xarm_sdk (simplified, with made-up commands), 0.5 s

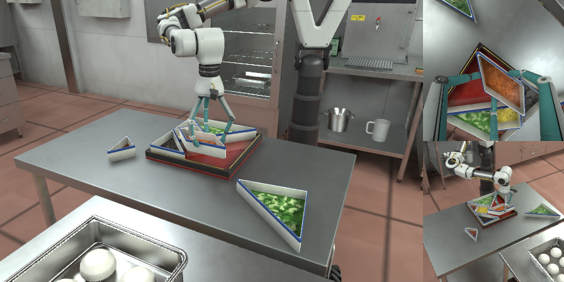R 479 -387 96, 0 -1 -100, -27 -96 1, 72, tips 0 -38 198, 40 24 200, -36 22 199. Base. Camera 1389 -301 531, -90 -8 -44, -8 100 -1
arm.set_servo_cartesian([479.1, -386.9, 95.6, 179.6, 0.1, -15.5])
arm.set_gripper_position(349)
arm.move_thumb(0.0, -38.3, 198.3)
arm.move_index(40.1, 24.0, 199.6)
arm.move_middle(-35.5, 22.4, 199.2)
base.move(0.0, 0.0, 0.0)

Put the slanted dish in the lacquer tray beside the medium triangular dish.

arm.set_servo_cartesian([480.3, -387.7, 66.8, 179.5, 0.0, -15.5])
arm.set_gripper_position(276)
arm.move_thumb(1.0, -28.3, 197.3)
arm.move_index(10.1, 13.0, 193.6)
arm.move_middle(-9.5, 14.8, 194.2)
base.move(-0.1, 0.2, 0.0)
